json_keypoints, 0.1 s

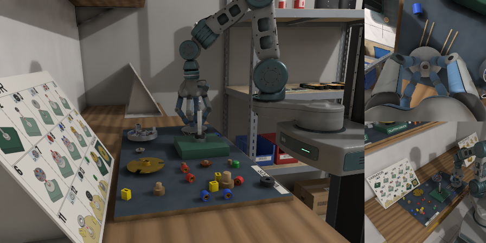R 416 -239 913, -4 0 -100, 87 -50 -4, 38, tips 0 -29 157, 29 0 158, 0 29 158, -29 0 158. Base. Camera 693 725 1154, -23 -94 -24, -97 24 -2
{"arm": {"points": [420.5, -239.8, 1033.3, 390.4, -225.1, 914.5, 440.9, -253.9, 912.4], "thumb": [0.0, -28.6, 157.4], "index": [28.9, 0.0, 157.7], "middle": [0.0, 28.5, 157.5], "ring": [-28.9, 0.0, 157.9]}, "base": [0.0, 0.0, 0.000]}

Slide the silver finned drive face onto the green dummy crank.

{"arm": {"points": [419.6, -240.5, 1024.3, 389.7, -225.8, 905.3, 440.3, -254.7, 903.4], "thumb": [0.0, -28.4, 157.8], "index": [29.4, 0.0, 157.7], "middle": [0.0, 28.4, 157.6], "ring": [-28.8, 0.0, 157.9]}, "base": [0.1, 0.0, 0.000]}
